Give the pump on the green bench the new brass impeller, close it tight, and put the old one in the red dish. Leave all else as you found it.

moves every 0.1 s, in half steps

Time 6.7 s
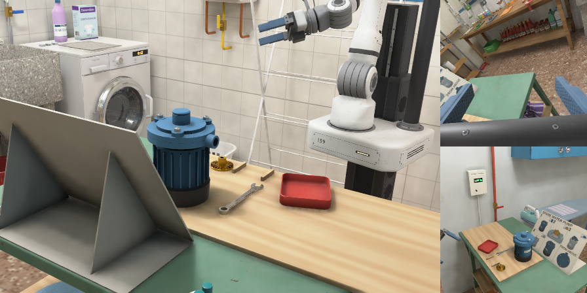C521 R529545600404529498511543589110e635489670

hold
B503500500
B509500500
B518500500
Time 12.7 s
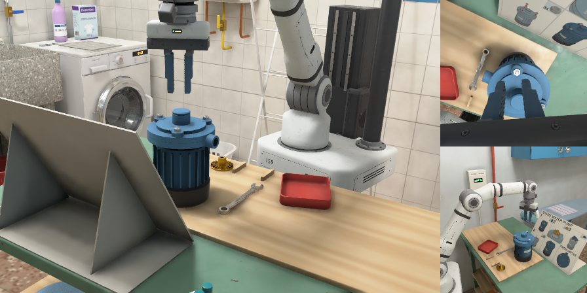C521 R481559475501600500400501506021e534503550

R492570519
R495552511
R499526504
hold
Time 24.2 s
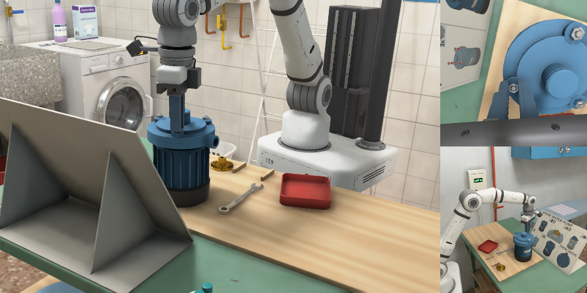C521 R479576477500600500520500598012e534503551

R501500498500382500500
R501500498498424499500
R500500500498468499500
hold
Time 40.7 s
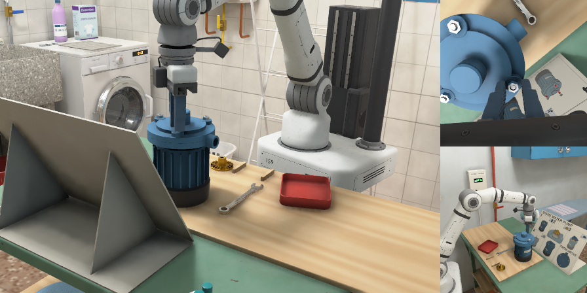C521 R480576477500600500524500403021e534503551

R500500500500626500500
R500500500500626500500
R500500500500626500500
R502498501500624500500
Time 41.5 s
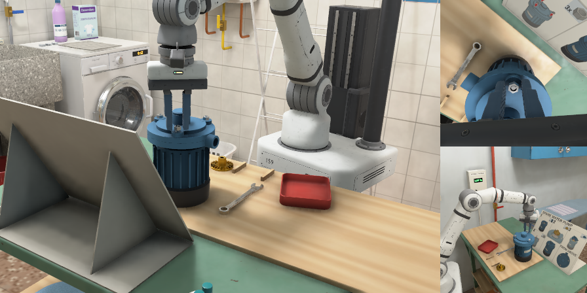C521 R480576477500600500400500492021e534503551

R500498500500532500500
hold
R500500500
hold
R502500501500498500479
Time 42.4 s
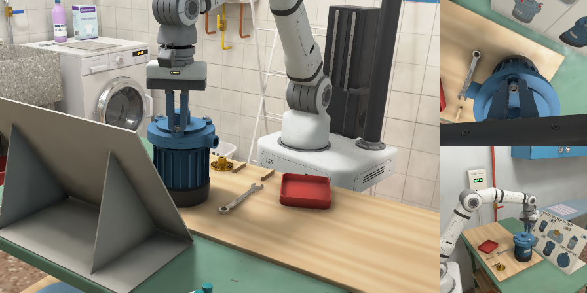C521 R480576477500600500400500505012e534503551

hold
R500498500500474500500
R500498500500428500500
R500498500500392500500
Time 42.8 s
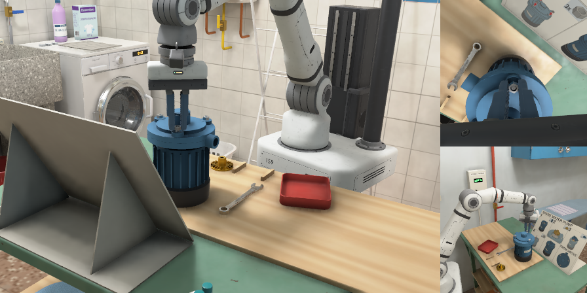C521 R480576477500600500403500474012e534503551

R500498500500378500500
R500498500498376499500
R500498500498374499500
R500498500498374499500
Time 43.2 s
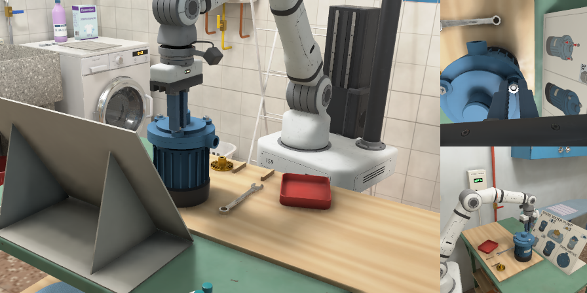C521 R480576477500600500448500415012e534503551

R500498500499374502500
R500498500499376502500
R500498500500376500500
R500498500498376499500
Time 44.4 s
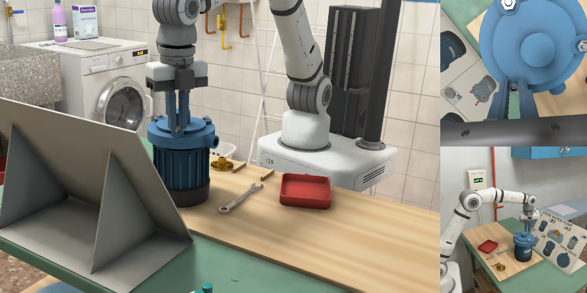C521 R480576477500600501588500548012e534503551

R501498498498376499500
R501498498500376500500
R501498498498376499500
R500500500498374499500
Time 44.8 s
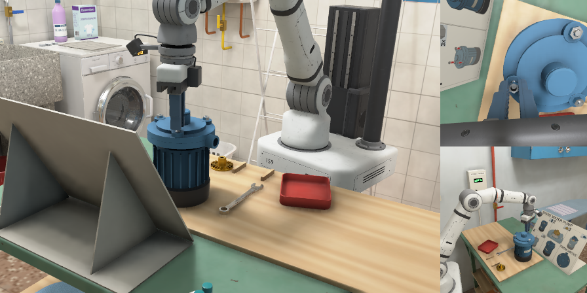C521 R480575477500600501510499600012e534503551

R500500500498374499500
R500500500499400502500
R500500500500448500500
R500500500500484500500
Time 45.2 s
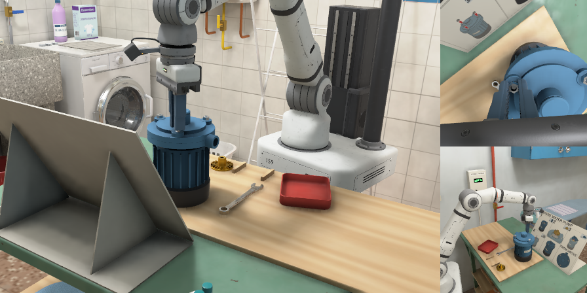C521 R480575477500600500455500590012e534503551

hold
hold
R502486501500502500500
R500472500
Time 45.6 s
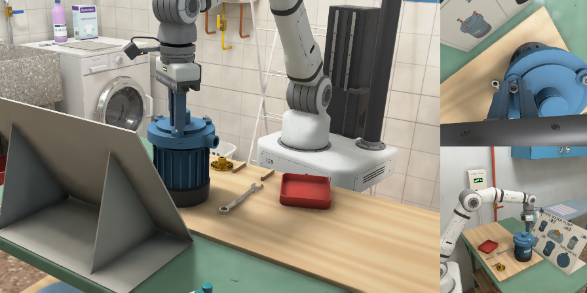C521 R480574477500600500455500589012e534503551

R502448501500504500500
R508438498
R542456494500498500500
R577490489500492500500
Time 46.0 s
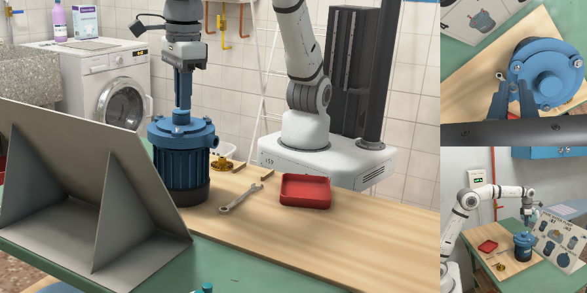C521 R485565477500600500455500589013e536501553

R600522487500488500500
R600538487500488500500
R597550487500488500500
R595552486500488500500
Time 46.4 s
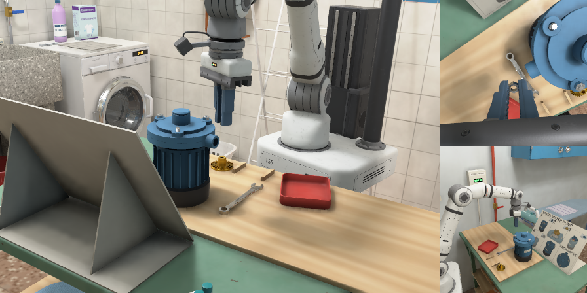C521 R505573474499600500448499585012e546497555

R594554488501486498500
R593554487499486497500
R593556487498486499500
R593554487498486499500
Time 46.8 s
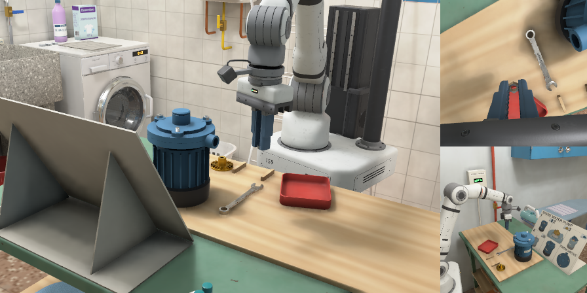C521 R524584471500600500439500580012e552496555

R591556488500486500500
R590560487500488500500
R587566488500488500500
R581570489500488500500
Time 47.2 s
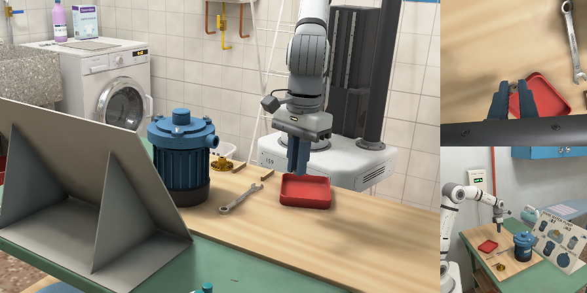C521 R542597469499600500433499574012e558497551

R563580491
R545588494499496497500
R524584497499500497500
R508570498498502499500
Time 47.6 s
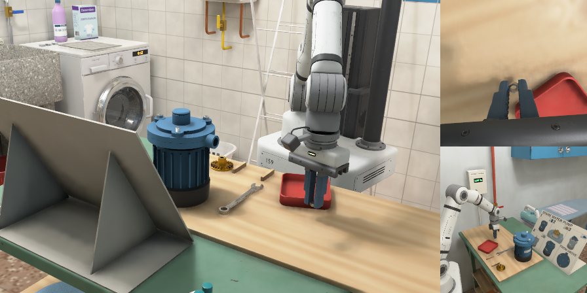C521 R550614468500600501431500572012e560501544

R502550501
R500534500
R500516500
hold
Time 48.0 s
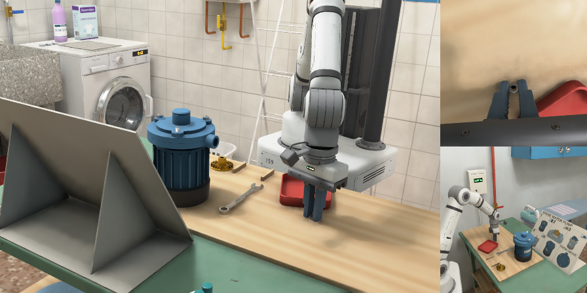C521 R550620468500600500431500573012e560503540

hold
R500502500500500500510
R500502500500500500509
hold
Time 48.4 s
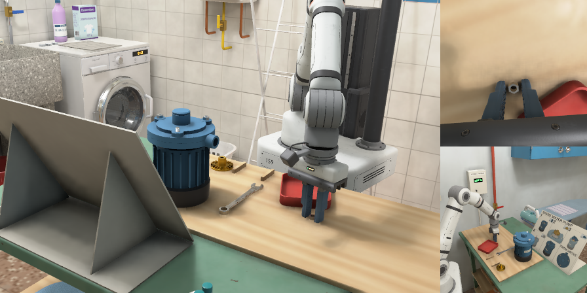C521 R550620468500600500431500573021e560503540

hold
R500488500500504500500
R500468500500508500500
R496450502500534500500
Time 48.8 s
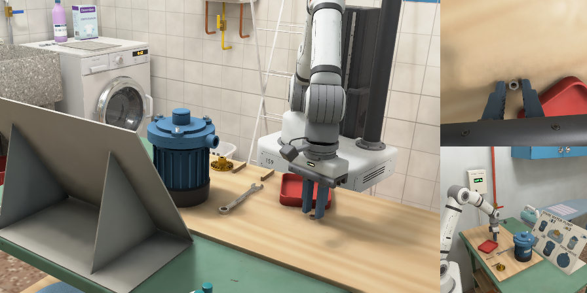C521 R550616468500600500434500576021e560502541

R491446506500572500500
R482446510502602501500
R471446515502614501500
R462448521500618500500
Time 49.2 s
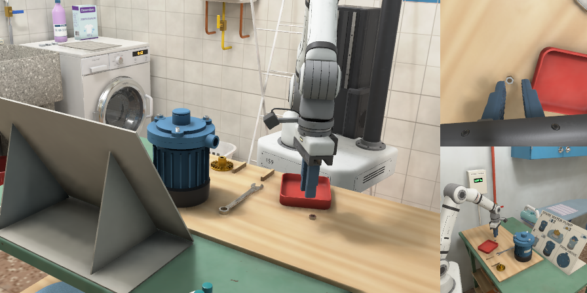C521 R545605470500600500499500600021e560499547

R456450526500620500500
R451452527500622500500
R448454528500622500500
R448454528500622500500
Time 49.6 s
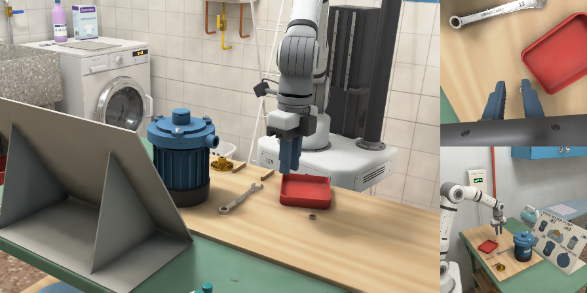C521 R535596476500600499574500567021e557495555

R450456529503622499500
R450456529503622499500
R450456529502624501500
R448456528500624500500
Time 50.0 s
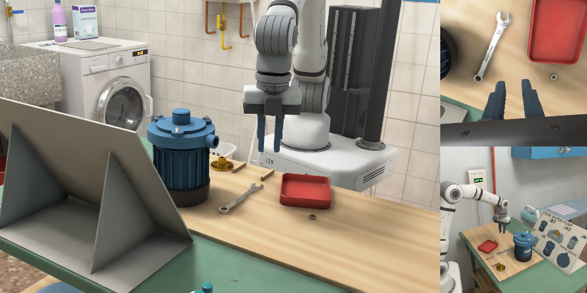C521 R525586481500600500599500487021e555493561

R448456528500622500500
R448458528500622500500
R450456529502624501500
R449456531502624501500
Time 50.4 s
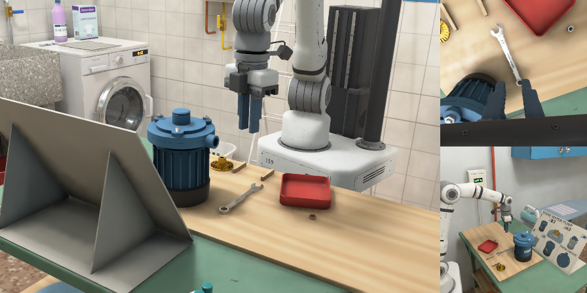C521 R514578487500600500555500416021e553491566

R447456530502624501500
R447458530500624500500
R447458530500624500500
R444460530500624500500
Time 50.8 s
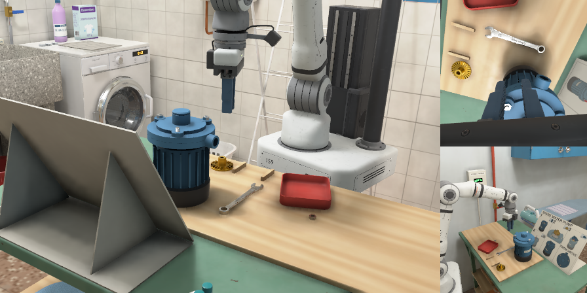C521 R503569493500600500472500404021e552490570

R441460531502624501500
R450470529502622501500
R465484520500618500500
R481504511500614500500
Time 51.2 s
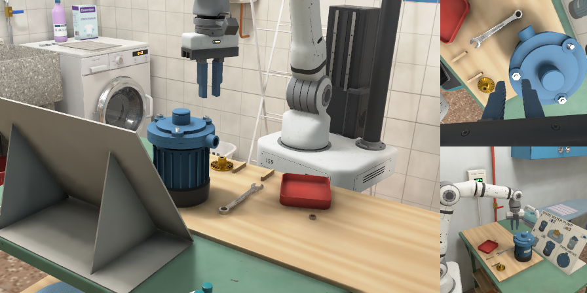C521 R494564498500600500410500457021e549490572

R489520505500612500500
R493526503502588501500
R497514501502548501500
R500504500
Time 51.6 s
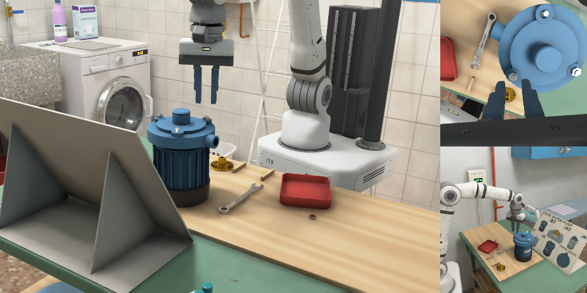C521 R493568498500600500400500506021e548491571

hold
hold
R500520500
R500540500
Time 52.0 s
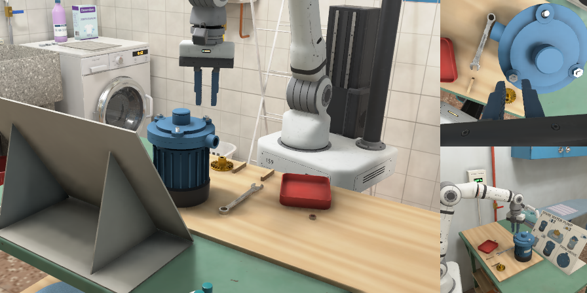C521 R493570498500600500400500506021e548491571

R500548500
R500536500
R502520501
hold
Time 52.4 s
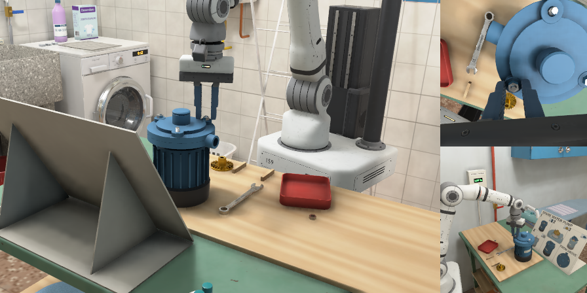C521 R493577498500600500400500506021e547491569

hold
hold
R500500500498500499479
hold
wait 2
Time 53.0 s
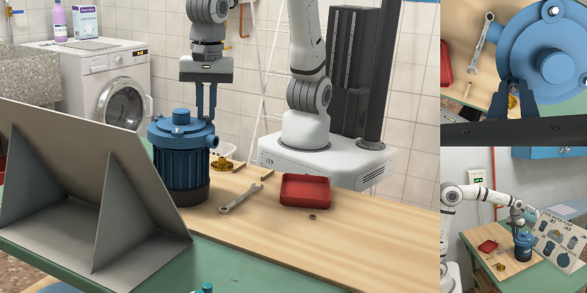C521 R493577498500600500400500506013e547491570

hold
hold
R500498500500474500500
R500498500500426500500
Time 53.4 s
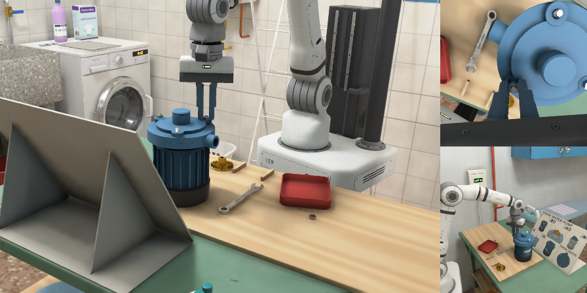C521 R493577498500600500400500494012e547491570

R500498500500390500500
R500498500500378500500
R500498500500376500500
R500498500500374500500
